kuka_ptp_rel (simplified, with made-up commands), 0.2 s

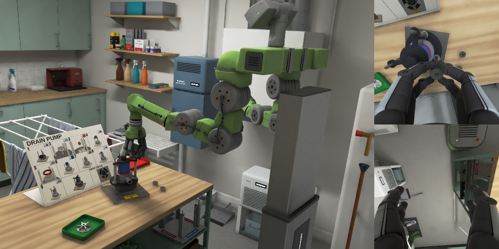R joints 27 -13 91 34 121 147 3, 465 -394 210, 0 0 -100, 0 100 0, 126, tips 18 -74 147, 18 74 147, -18 74 147, -18 -74 147. L joints 6 3 86 12 135 126 -148, 564 245 181, 0 0 -100, -14 -99 0, 1, tips 19 7 147, 18 -10 147, -18 -12 147, -18 11 147. Torso joints 838. Base. Camera -619 1205 759, 65 -72 -26, -73 -68 5

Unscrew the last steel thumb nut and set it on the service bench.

R: PTP_REL {A1 -0.01, A2 0.10, A3 -0.08, A4 -0.04, A5 0.01, A6 -0.02, A7 0.03}
L: PTP_REL {A1 -0.05, A2 0.03, A3 -0.26, A4 0.40, A5 -0.30, A6 0.43, A7 2.28}
L: GRIP(0.0)
L: SET_index({index_x 0.0, index_y 2.4, index_z 0.0})
L: SET_middle({middle_x 0.0, middle_y -4.5, middle_z -0.8})
L: SET_ring({ring_x 0.0, ring_y 4.3, ring_z 0.2})
